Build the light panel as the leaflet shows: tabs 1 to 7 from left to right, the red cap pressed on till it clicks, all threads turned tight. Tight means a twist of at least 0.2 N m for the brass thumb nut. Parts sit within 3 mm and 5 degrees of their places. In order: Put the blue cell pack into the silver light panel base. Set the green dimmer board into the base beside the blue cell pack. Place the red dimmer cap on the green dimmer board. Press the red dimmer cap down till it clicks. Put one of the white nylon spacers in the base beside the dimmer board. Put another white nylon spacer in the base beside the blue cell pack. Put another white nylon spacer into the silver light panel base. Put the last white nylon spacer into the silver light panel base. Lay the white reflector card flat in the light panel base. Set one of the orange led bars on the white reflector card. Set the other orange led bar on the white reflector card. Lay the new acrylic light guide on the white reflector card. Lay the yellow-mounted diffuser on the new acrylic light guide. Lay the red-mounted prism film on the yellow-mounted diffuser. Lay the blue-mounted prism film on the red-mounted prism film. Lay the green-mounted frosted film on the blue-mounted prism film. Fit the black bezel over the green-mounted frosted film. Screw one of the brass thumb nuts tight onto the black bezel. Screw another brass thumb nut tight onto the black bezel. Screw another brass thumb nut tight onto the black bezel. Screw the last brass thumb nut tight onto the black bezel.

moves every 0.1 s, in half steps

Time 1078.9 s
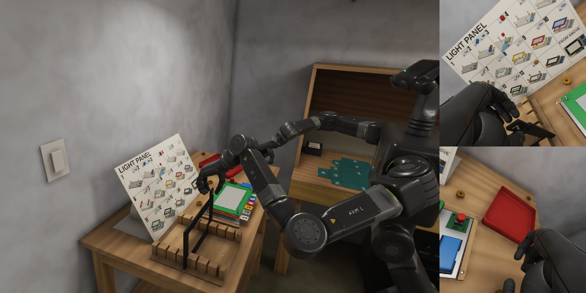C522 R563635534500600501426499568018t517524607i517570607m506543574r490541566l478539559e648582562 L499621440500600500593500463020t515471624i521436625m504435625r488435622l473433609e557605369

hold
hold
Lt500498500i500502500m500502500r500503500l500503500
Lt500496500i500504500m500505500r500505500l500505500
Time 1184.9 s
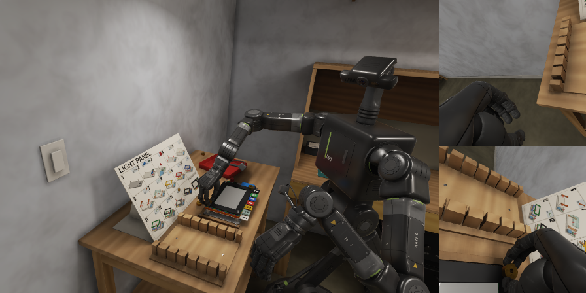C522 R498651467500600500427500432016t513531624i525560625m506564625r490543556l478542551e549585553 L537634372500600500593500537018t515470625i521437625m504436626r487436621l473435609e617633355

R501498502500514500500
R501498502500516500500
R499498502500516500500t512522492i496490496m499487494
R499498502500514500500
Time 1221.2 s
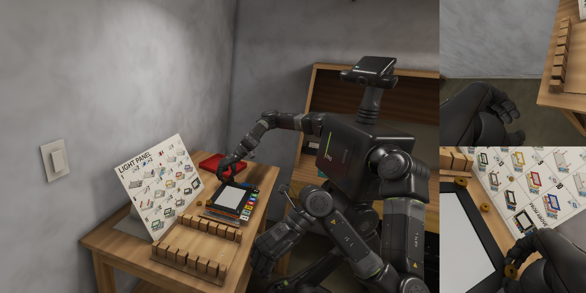C522 R516650512499600500401499484016t513531623i524560625m505563625r490543556l478541551e577592586 L537634372500600500593500537018t515470625i521437625m504436626r487436621l473435609e617633355

R504498501500522500500
R504498501500522500500
R502498501500492500500
hold
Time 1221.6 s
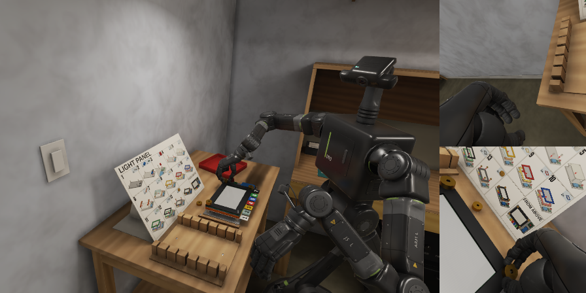C522 R516650512500600500400500495016t514531624i524560625m505563625r490543556l478541551e575593585 L537634372500600500593500537018t515470625i521437625m504436626r487436621l473435609e617633355

hold
hold
hold
R502498501500508500500
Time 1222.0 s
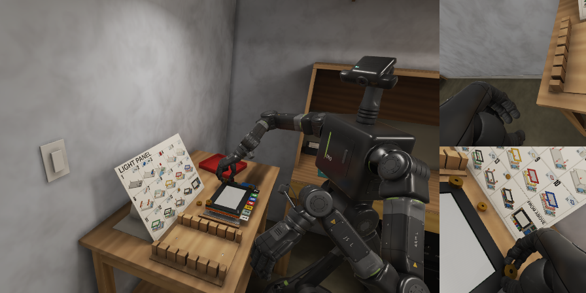C522 R516650512500600500401500489016t516531624i524560625m505563625r490543556l478541551e576593586 L537634372500600500593500537018t515470625i521437625m504436626r487436621l473435609e617633355

R502498501500514500500
R502498499500516500500
R502498501500516500500
R502498501500516500500
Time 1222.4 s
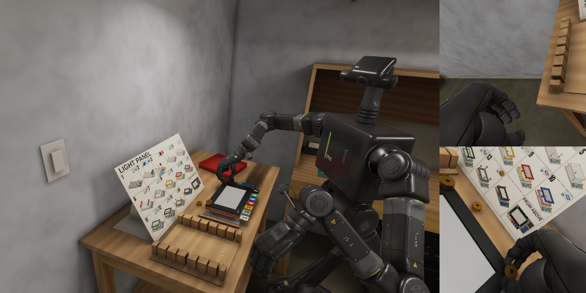C522 R516650512500600500400500499016t515531624i524560625m505563625r490543556l478541551e575594585 L537634372500600500593500537018t515470625i521437625m504436626r487436621l473435609e617633355

R502498501500500500500
hold
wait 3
Rt509521492i497489496m500486493
Rt504510497i499495498m500493497
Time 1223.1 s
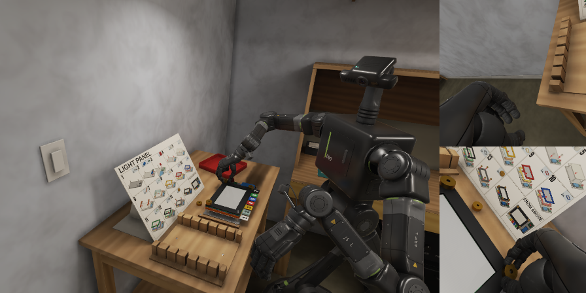C522 R516650512500600500400500497016t515531624i524560625m505563625r490543556l478541551e575594585 L537634372500600500593500537018t515470625i521437625m504436626r487436621l473435609e617633355

Rt500499500i500501500m500500501
Rm500501500
Rt501499500i500502500m500501500
Rt501498500i500502500m500502499
Rt501496500i500504500m500503500
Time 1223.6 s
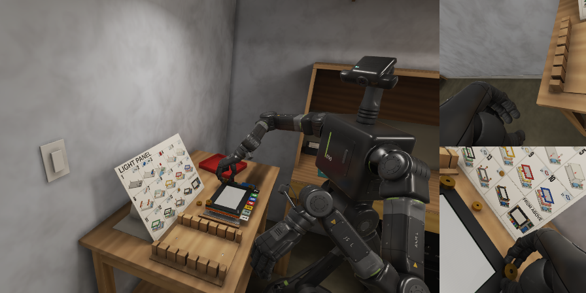C522 R516650512500600500400500497021t515528624i525563625m505566625r490543556l478541551e575594585 L537634372500600500593500537018t515470625i521437625m504436626r487436621l473435609e617633355

Rt500495500i499507500m500505500r500500503l500500503
Ri499507500m501504500r500499504l500499503
Ri499504500m501502500r500498507l501498506
Rr500499504l500499503
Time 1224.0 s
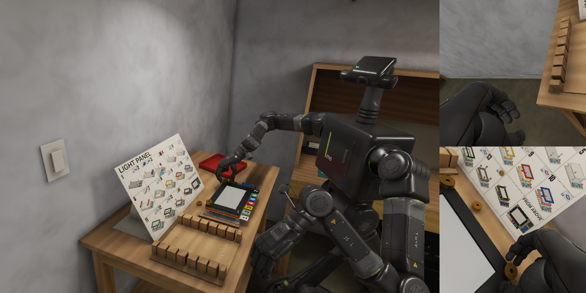C522 R516650512500600500400500498032t515524624i524570625m506570625r490542560l478540554e575594585 L537634372500600500593500537018t515470625i521437625m504436626r487436621l473435609e617633355

Rr500501503
Rr500500502l500500502
Rr500500502
hold
Rr500499501l500500502
Rr500499501
Rl501500501
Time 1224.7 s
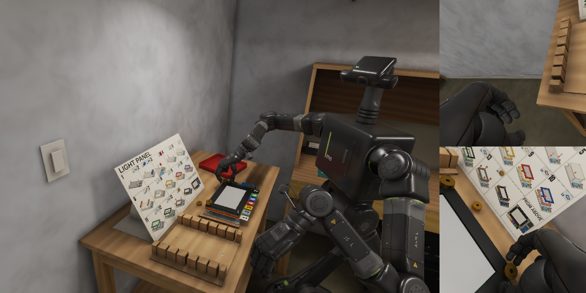C522 R516650512500600500400500498032t515523624i523570625m506570625r490540565l479540559e575594585 L537634372500600500593500537018t515470625i521437625m504436626r487436621l473435609e617633355

Rr500500501
R501498498r500500501
hold
Rl500499500
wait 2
R502498501
R503498503500492500500
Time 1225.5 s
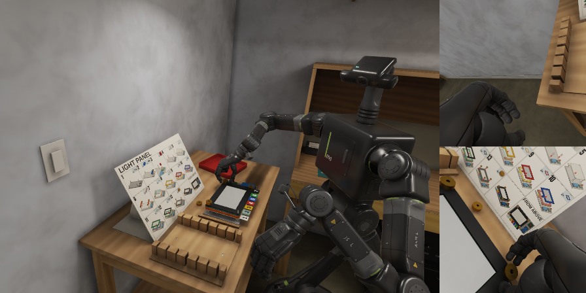C522 R516650512500600500400500497032t515523624i523570625m506570625r490540566l479539559e575594584 L537634372500600500593500537018t515470625i521437625m504436626r487436621l473435609e617633355

R503498503500460500500
R501498502500422500500e533468530
R499498502500406500500
R499496502499412502500
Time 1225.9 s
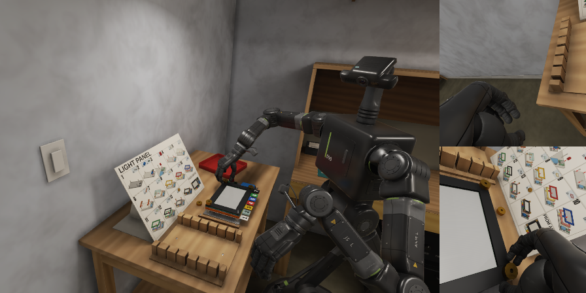C522 R516650512500600500413501451032t515523624i523570625m506570625r490540566l479539559e580589589 L538634372500600500593500537018t515470625i521437625m504436626r487436621l473435609e617634355

R499498502499420502500
R498496501499422502500
R498498501500422500500
R498498499500422500500
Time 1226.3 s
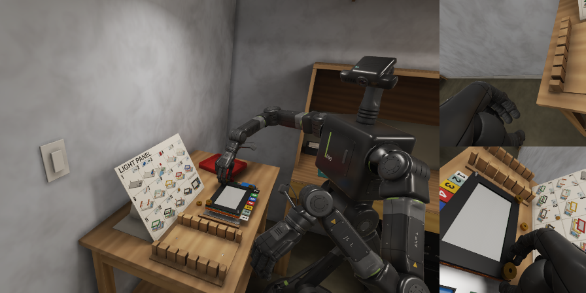C522 R516650513500600501443500418032t515523624i523570625m506570625r490540566l479539559e580587589 L538634372500600500593500537018t515470625i521437625m504436626r487436621l473435609e617633355

R499498498500418500500
R501498498500404500500e458532463
R501496496498402499500
R503498497498432499500
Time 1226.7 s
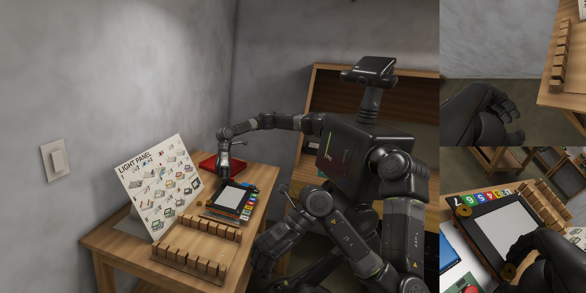C522 R515650513500600500506500400032t515523624i523570625m506570625r490540566l479539559e573592583 L537634372500600500593500537018t515470625i521437625m504436626r487436621l473435609e617633355

hold
R502498501499494502500
hold
R502498501500500500500
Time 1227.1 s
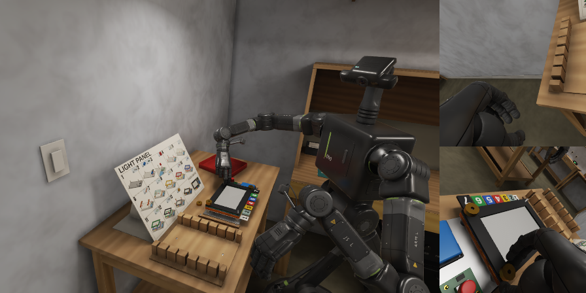C522 R515650512499600499512499401032t515523624i523570625m506570625r490540566l479539559e571593581 L537634372500600500593500537018t515470625i521437625m504436626r487436621l473435609e617633355

hold
R500498500t500499500i500501500
Rt500504500i500496500m500494500
Rt500510500i500490500m500489500
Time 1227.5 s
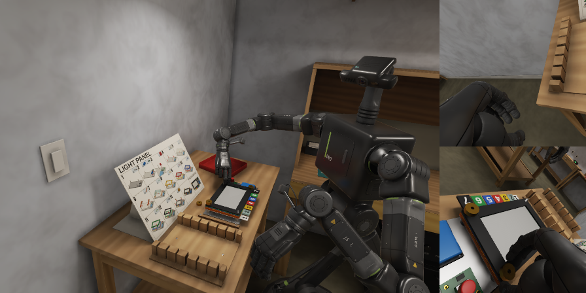C522 R515650512500600499512499401028t515525624i523569625m506567625r490540566l479539559e571593581 L537634372500600500593500537018t515470625i521437625m504436626r487436621l473435609e617633355

Rt500510501i500490501m500493500
Rt500505501i500496501m500495500
Rt500504499i500499499m500498499
Rt501514495i499494497m500493497r500500497l500501498
Rt502523491i498489495m499489494l501500497
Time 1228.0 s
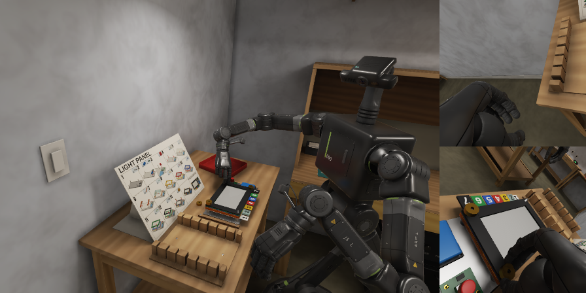C522 R515650513500600500512500401019t515529625i524564625m506562625r490540566l479539559e571593581 L537634372500600500593500537018t515470625i521437625m504436626r487436621l473435609e617633355

Rt503523491i498488496r500500497l501501497
R502498499500510500500t503523491m499489495r500500497l501501498
R502498499500524500500t503525491i498486496m500488496r500500497l501500498
R502498499500536500500r500500497l500500498
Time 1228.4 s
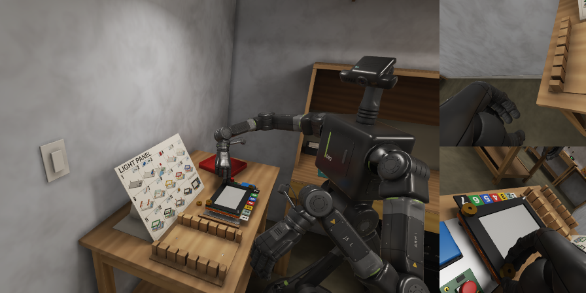C522 R515650513500600500505500400016t514530624i524563625m505560624r490540562l479540555e572593582 L537634372500600500593500537018t515470625i521437625m504436626r487436621l473435609e617633355

R502498499500542500500r500500497l500500498
R504498499500542500500t504518494i499492497m500493497l500500498
R502498501500542500500m500492496r500501497l500501498
R502498501500542500500t508520493i498492497m500490495l500501498
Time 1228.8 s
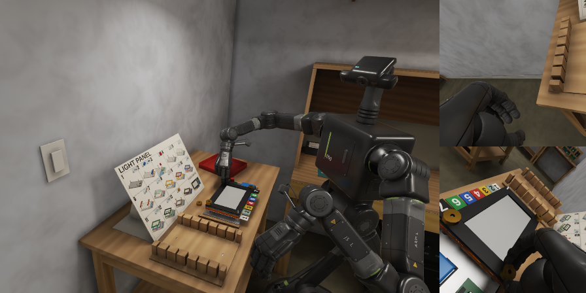C522 R516650513500600500478500402016t510530624i524561625m506561625r490540558l479540553e576591586 L537634372500600500593500537018t515470625i521437625m504436626r487436621l473435609e617633355

R502498501500542500500t509522493i498491497m499488495
R502498499500536500500t510524491i498490496m499487494r499501499l500501499
R504498499500526500500t512525491i498489496m499486494
R504498499500518500500t513525491r500501499
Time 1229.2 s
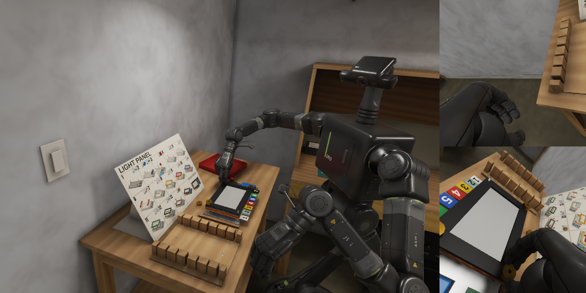C522 R515650513500600499456499410015t508531623i524560624m506561625r490542557l478541551e579590588 L537634372500600500593500537018t515470625i521437625m504436626r487436621l473435609e617633355

R504498499500514500500t515525491r500501499
R504498499500514500500
R504498499500514500500
R504498499500522500500t516523491m499488494
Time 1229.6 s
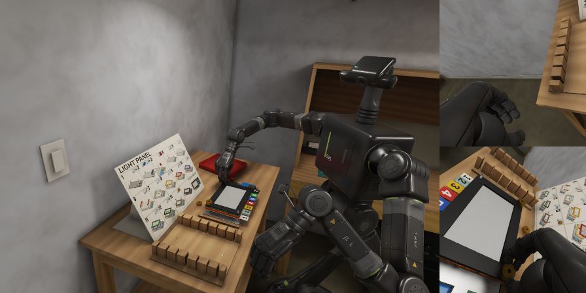C522 R515650513499600499448499415014t508532623i525561624m506560625r490542556l478542551e580590589 L537634372500600500593500537018t515470625i521437625m504436626r487436621l473435609e617633355

R507498498501532498500
R502498499500494500500t518522492m500490495r500501500
hold
hold
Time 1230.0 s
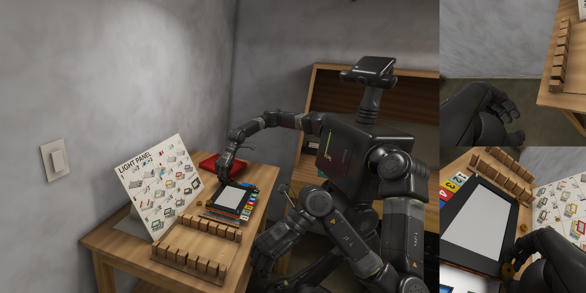C522 R515650513499600499447499415014t511532623i525562625m506559624r490543556l478542551e580590589 L537634372500600500593500537018t515470625i521437625m504436626r487436621l473435609e617633355

Ri496487495m500491496
hold
R502498499
R502498499500500500500
hold
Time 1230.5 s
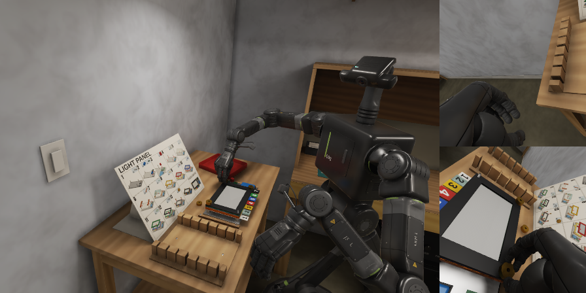C522 R515650513499600499448499415014t511532623i524563625m506558624r490543556l478542551e580590589 L537634372500600500593500537018t515470625i521437625m504436626r487436621l473435609e617633355

hold
R502498499500500500500
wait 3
R503498497500488500500t512519494i497487496m500493497
R505496495500476500500t506508498i499495499m500497499
